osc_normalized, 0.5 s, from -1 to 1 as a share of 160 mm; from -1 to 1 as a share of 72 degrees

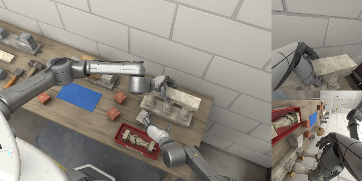R 521 -261 203, 84 6 -55, -9 100 -2, 89, tips 10 -2 134, 25 103 136, 7 103 136, -12 104 132. L 681 -252 235, 5 -63 -77, -100 -7 0, 65, tips 11 -7 134, 25 -88 136, 7 -89 136, -12 -89 131. Base. Camera 115 -332 1243, 43 21 -88, 46 -89 1

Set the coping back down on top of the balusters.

[-0.009, 0.000, 0.007, 0.000, 0.000, 0.000, -0.71, 0.000, 0.000, 0.000, 0.000, 0.000, 0.000, 0.000, 0.000, 0.000, 0.000, 0.000, 0.000, -0.070, 0.281, 0.458, 0.000, 0.000, 0.000, -0.83, -0.006, 0.062, 0.001, 0.000, -0.082, 0.001, 0.000, -0.087, 0.001, 0.000, -0.088, 0.001, 0.000, 0.000, 0.000]
